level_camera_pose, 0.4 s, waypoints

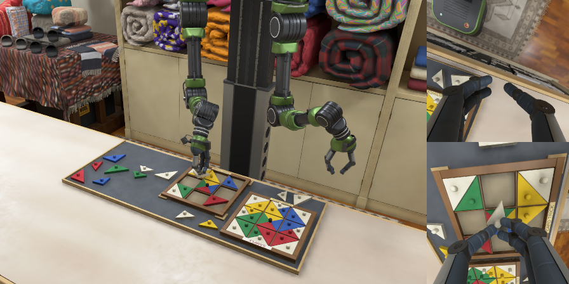R -24 809 1258, 6 100 -4, 46 0 89, 2, tips 0 -10 146, 12 12 148, -12 6 145. L 500 772 1226, 0 100 0, 98 0 -19, 20, tips 0 19 146, 12 -18 146, -12 -18 146. Base. Camera 1809, 1 48 88, 100 -3 0
R494702564506600496546500589002t500500500i500500500m500500500 L625693556500600500598500481020t500500500i500500500m500500500 B500500500

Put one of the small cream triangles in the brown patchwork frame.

R513708583513599492555500584000t500505498i500493498m500501500 Li500499500m500499500
